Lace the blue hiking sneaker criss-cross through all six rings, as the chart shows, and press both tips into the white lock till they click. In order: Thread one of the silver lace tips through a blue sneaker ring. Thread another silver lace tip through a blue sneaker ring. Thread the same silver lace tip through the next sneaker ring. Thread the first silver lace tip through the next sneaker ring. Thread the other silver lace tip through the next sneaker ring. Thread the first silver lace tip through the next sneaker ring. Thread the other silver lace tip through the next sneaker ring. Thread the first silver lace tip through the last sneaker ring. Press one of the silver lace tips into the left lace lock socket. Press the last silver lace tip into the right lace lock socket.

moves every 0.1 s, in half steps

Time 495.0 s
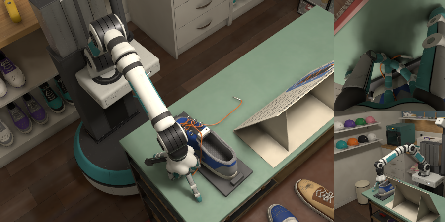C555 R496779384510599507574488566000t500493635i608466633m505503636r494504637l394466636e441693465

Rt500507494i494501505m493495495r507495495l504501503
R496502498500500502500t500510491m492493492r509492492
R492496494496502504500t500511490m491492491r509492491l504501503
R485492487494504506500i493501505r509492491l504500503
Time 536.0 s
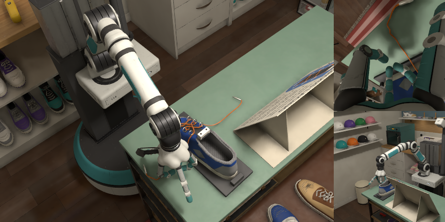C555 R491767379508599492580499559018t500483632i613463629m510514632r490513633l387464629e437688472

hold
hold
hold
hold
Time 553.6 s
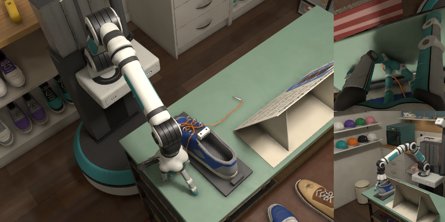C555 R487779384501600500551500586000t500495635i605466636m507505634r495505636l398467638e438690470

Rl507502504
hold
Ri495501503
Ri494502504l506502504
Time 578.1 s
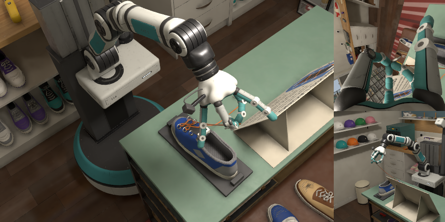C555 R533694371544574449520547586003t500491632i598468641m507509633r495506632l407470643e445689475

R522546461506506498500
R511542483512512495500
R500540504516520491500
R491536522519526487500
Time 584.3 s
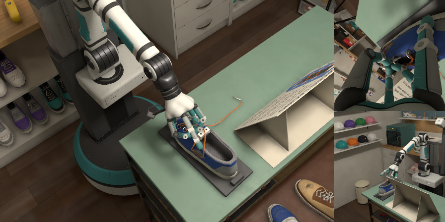C555 R505749401540576449581497559003t500491632i598468641m507509633r494506632l407470643e417676509

Rr502499499l496499498
Ri506498495l496499498
Rl496499498
hold
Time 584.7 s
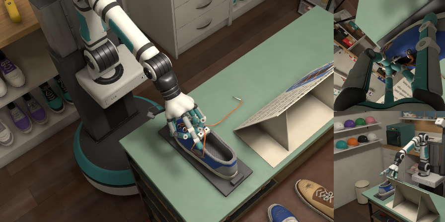C555 R505749401540576449581497559003t500491632i601467639m507509633r494506633l402468641e417676509

Ri504499497
hold
Rl499500499
hold
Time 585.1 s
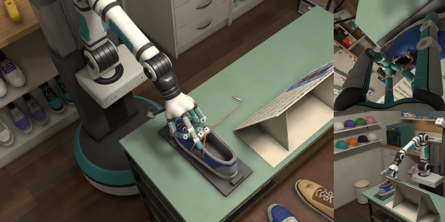C555 R505749401540576449581497559003t500491632i602467638m507509633r494506633l401468640e417676509

R498498500496502500500
R498496500488506501500
R500490498480506499500
R504482496476500497500
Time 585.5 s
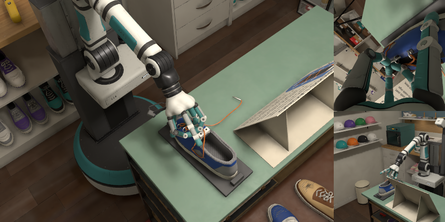C555 R506748401538570440582504556003t500491632i603467638m507509633r494506633l401468639e416676510

R510470495482490495500m498498498
R514458493494482494500i503499497l499499499
R517444489506484498500
R525432487514490501500
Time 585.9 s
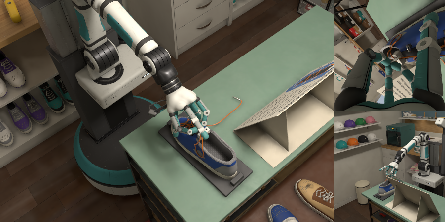C555 R510738399546568443576503565003t500491632i602467638m507509633r494506633l400467639e415676511

R536422490516494505500i503499497
R540416492516496507500m497497498l501501501
R544414494514498509500
R546416494513500509500i504499497
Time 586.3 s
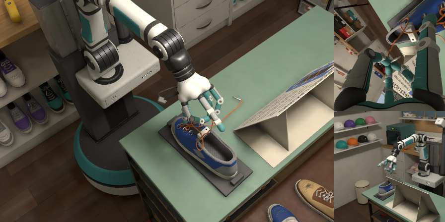C555 R519720398542577453575500567003t500491632i601467639m507509633r494506633l400468639e422676503

R542426494511500509500t500503498r502498498l501500501
R536438494508500508500i503499498m497497497l502500501
R526454497506500504500r503498498l503501502
R516472499504500502500i501500499l503501502
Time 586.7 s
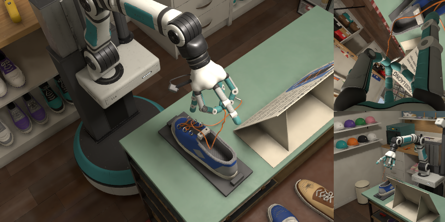C555 R527708397538582458575500566003t500491633i603467638m507509633r494506633l403468641e432679494

R506486500l503501502
Ri499500500l503501502
Ri497501502
Ri495501503
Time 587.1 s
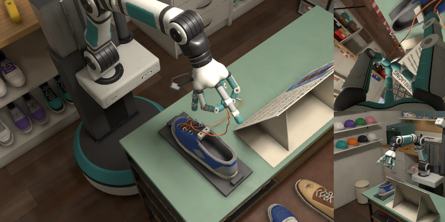C555 R527707397538582458575500566003t500491633i602467638m507509633r494506633l405469643e433680493

Ri494502504
Rl501500500
R496496500i497501502
hold
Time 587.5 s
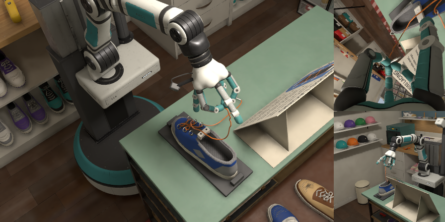C555 R527707397538582458575500566003t500491633i596469642m507509633r494506633l407470643e433680493

hold
hold
hold
hold
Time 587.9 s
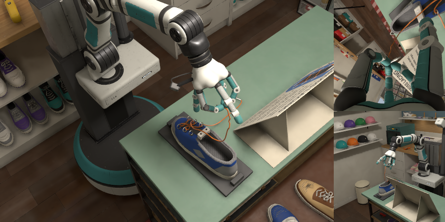C555 R527707397538582458575500566003t500491633i596469642m507509633r494506633l407469643e433680493

hold
hold
hold
hold
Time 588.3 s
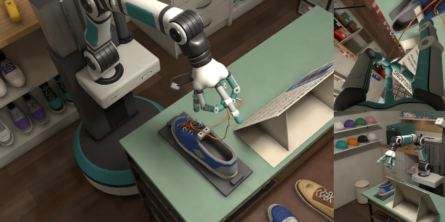C555 R527707397538582458575500566003t500491633i596469642m507509633r494506633l407469643e433680493

hold
hold
hold
hold
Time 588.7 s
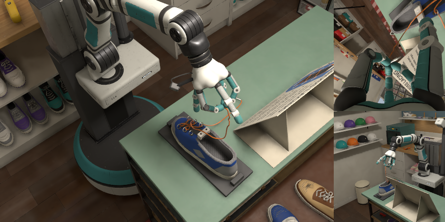C555 R527707397538582458575500566003t500491633i596469642m507509633r494506633l407469643e433680493

hold
hold
hold
hold
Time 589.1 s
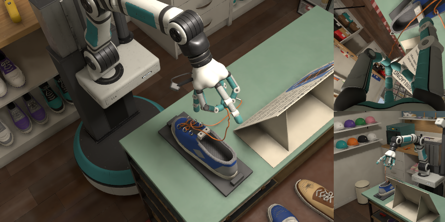C555 R527707397538582458575500566003t500491633i596469642m507509633r494506633l407469643e433680493

hold
hold
hold
R496506498502500502500
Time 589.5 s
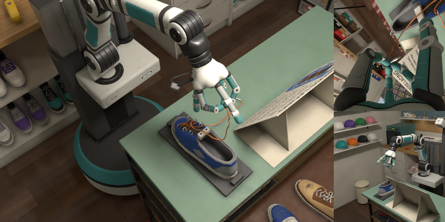C555 R527707397538583458575500566003t500491633i596469642m507509633r494506633l407469643e433680493

R494516494504500504500
R493528490506500506500
R491536490506500506500
R489540491508500506500
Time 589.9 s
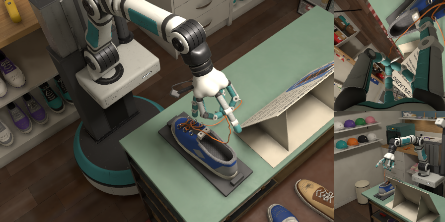C555 R526715395534586462575500566003t500491633i596469642m507509633r494506633l407469643e435681491

R487542491508500508500
R488544495509500510500
R488542499508500508500
R488540501508500508500
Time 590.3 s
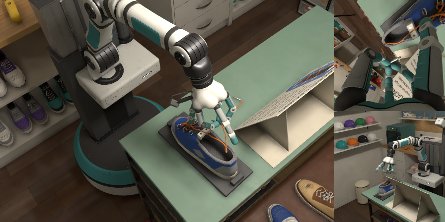C555 R524725394529590468575500566003t500491633i596469642m507509633r494506633l407469643e437682488

R490540501508500508500
R490538501508500506500
R490534503506500506500
R492524502504500504500
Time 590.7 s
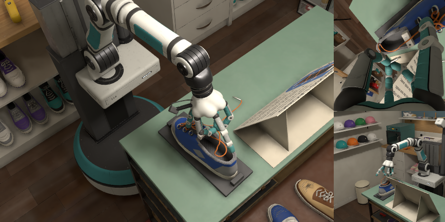C555 R522733394524593473575500566003t500491633i596469642m507509633r494506633l407469643e438683486

R496516500504500502500
R496508500502500502500
hold
hold
hold
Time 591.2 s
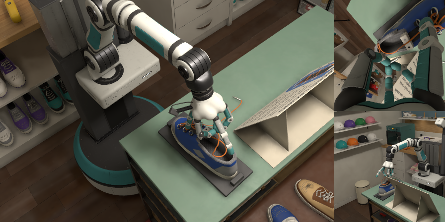C555 R522735394523594474575500566003t500491633i596469642m507509633r494506633l407469643e438683485

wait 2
R498498504
R500502508502500500500
R503504516502500502500
R503508522502500504500
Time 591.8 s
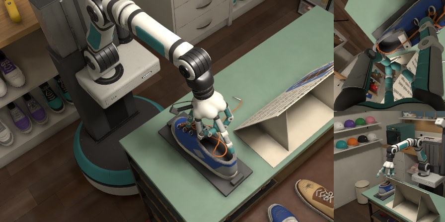C555 R523736396523594475575500566003t500491633i596469642m507509633r494506633l407469643e439683486

R499510524502500502500
R493510522502500502500
R491506518
R493502512
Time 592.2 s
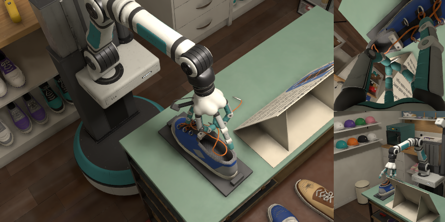C555 R522738401521595476575500566003t500491633i596469642m507509633r494506633l407469643e437682488

hold
hold
R498498500
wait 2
R492496504498500496500
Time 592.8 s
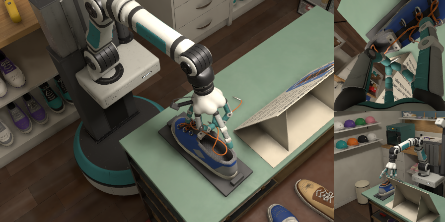C555 R522738402521595476575500566003t500491633i596469642m507509633r494506633l407469643e437682489

R485496511494498494500
R475494515487496491500
R469496518483496487500
R463498512477494483500
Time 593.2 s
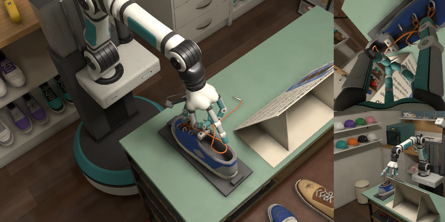C555 R518738404528591469573501568003t500491633i596469642m507509633r494506633l407469643e429678497

R460500504471492481500
R462506494469494478500
R467512488469496476500
R473518485473498477500
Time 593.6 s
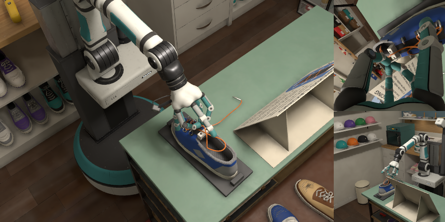C555 R511739403544575451570505571003t500491633i596469642m507509633r494506633l407469643e417676509

R479522487479502479500
R487520491487502485500
R492516492494502492500i501500499r502499498l498500499
R494512496l496499498
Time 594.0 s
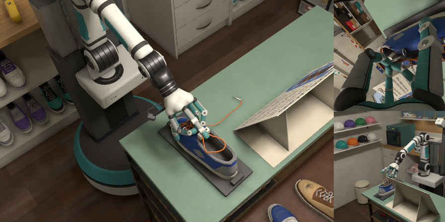C555 R508743401551565443571505570003t500491633i596469642m507509633r494506633l407469643e414676512

R496510500i502499498l496499498
Ri503499498l496499498
R498500500
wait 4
Ri499500500r503498498
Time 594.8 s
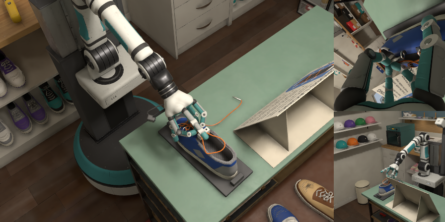C555 R508744400551564443572505569003t500491633i598468640m507509633r494506633l402468640e414676512

Rl501500500
Ri499500501
Rl501500501
hold
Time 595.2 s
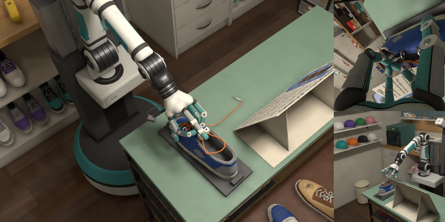C555 R508744400551564443572505569003t500491633i598468641m507509633r494506633l402468641e414676512

hold
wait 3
Rl500500499
hold
R496500500l501500500
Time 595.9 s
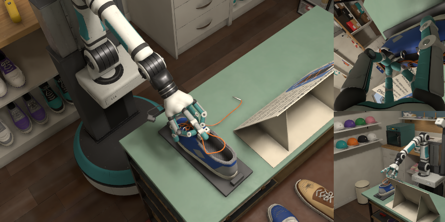C555 R508744400551564443572505569003t500491633i597468641m507509633r494506633l403469641e414676512

R496502500500504500500
R494504502500508500500
R492508504502512502500
R492510502506512504500
